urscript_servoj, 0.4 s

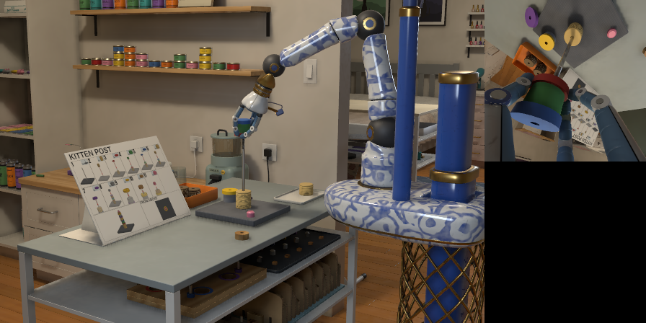R joints 38 8 62 116 -18 35 -71, 506 150 289, 43 12 -90, -27 96 0, 39, tips 0 -60 149, 9 6 147, -10 6 148. Torso joints 510. Base. Camera -749 2000 620, 55 -81 -19, -83 -56 0
servoj([0.6709, 0.1431, 1.0892, 2.0202, -0.3138, 0.6167, -1.2424])
rq_move(185)
set_thumb([0.000, -0.060, 0.149])
set_index([0.009, 0.006, 0.147])
set_middle([-0.010, 0.006, 0.148])
set_torso([0.510])
set_base([0.000, 0.000, 0.0000])

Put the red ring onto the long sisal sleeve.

servoj([0.6536, 0.1516, 1.0738, 2.0471, -0.3408, 0.5866, -1.2152])
rq_move(211)
set_thumb([0.000, -0.054, 0.150])
set_index([0.007, 0.002, 0.147])
set_middle([-0.009, 0.003, 0.147])
